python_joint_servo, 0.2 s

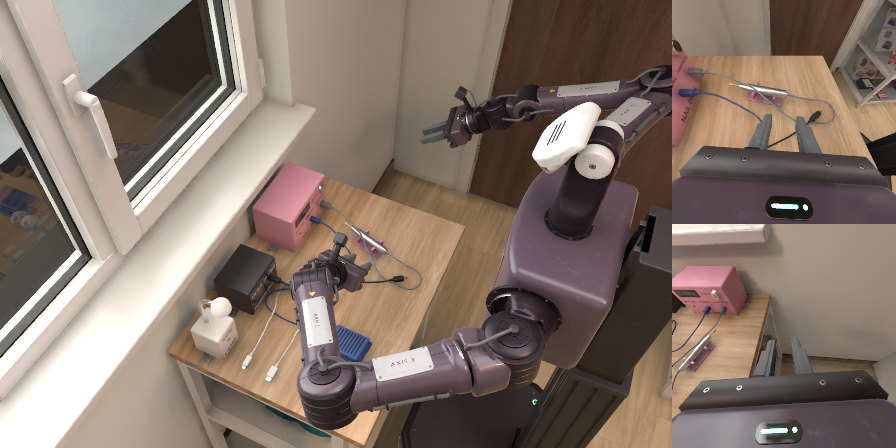R joints 67 121 -90 129 -12 -1 -94, 439 -437 170, 81 13 -57, 16 -99 0, 22. L joints 84 40 -106 99 -28 27 -124, 451 -36 88, -15 -80 -58, -98 18 0, 34. Torso joints 651. Base. Camera 107 792 1309, 28 -57 -77, -90 -43 -1
right.servo_j([1.171, 2.107, -1.571, 2.251, -0.210, -0.016, -1.634])
right.gripper.move(0.022)
left.servo_j([1.461, 0.704, -1.847, 1.730, -0.489, 0.480, -2.164])
left.gripper.move(0.034)
torso.move(0.651)
base.move(0.000, 0.000, 0.000)

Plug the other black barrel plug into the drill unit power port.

right.servo_j([1.170, 2.104, -1.577, 2.249, -0.204, -0.017, -1.638])
left.servo_j([1.495, 0.620, -1.896, 1.660, -0.520, 0.603, -2.253])
torso.move(0.653)
